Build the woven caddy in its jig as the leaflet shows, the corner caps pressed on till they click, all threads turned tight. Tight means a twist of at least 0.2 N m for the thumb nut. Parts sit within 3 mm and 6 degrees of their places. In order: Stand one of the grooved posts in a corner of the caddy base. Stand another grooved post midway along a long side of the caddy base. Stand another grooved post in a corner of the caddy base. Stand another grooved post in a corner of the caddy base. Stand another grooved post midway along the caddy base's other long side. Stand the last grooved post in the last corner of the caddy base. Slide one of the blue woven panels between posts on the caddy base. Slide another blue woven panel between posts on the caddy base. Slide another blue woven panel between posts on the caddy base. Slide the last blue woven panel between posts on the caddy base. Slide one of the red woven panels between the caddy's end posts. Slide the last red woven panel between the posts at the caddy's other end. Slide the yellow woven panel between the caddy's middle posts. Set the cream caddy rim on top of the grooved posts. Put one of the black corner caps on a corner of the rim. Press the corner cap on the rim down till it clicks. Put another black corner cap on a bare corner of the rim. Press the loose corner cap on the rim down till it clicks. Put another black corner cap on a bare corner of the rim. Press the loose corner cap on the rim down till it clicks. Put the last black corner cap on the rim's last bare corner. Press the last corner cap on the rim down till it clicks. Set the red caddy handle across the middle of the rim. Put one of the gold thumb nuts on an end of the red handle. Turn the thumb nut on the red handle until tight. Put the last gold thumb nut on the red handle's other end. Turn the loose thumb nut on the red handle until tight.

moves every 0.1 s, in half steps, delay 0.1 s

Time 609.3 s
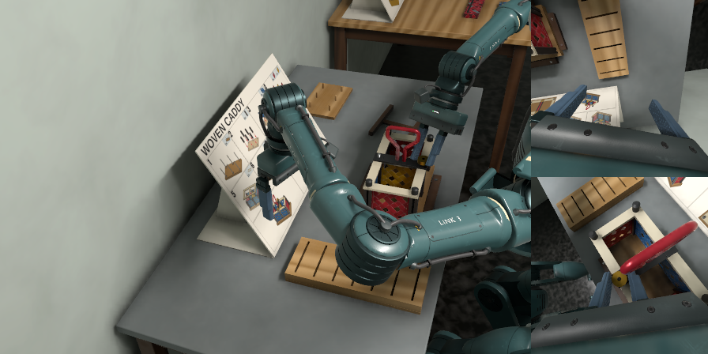C539 R573709508465585461427501568024e650650577 L498687459500600500430500429110e526651391

R498500504500562500500
R498500504500572500500e483458479
R500500504500576500500
R500500504501580498500
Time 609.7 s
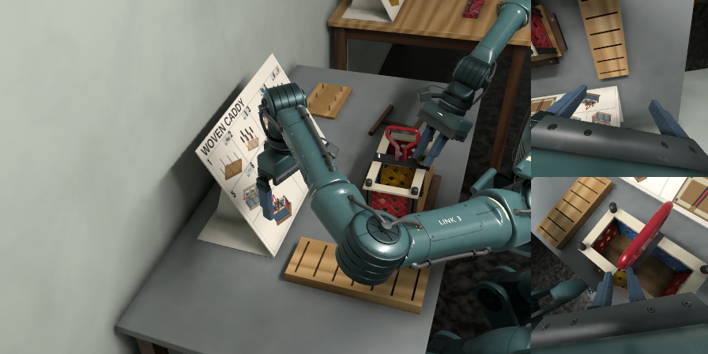C539 R573709509451585481464500593023e647641573 L498687459500600500430500429110e526650391

R500500504501584498500
R500500504501586498500
R502500505500586500500
R503500503500586500500
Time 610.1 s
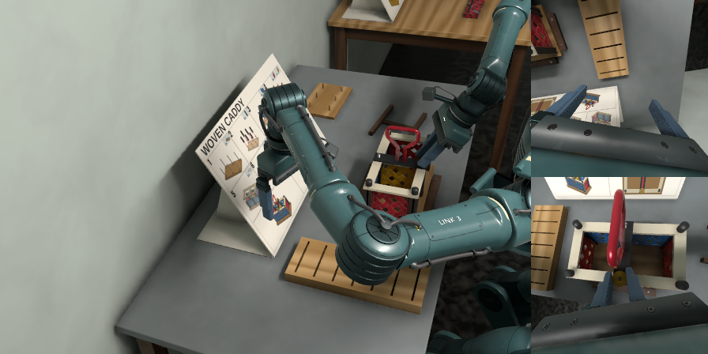C539 R573709510448585508515500599023e637638567 L498687459500600500430500429110e526651391

R503500503500586500500e434482436
R504500502500582500500
R504500502500578500500
R503498499500562500500
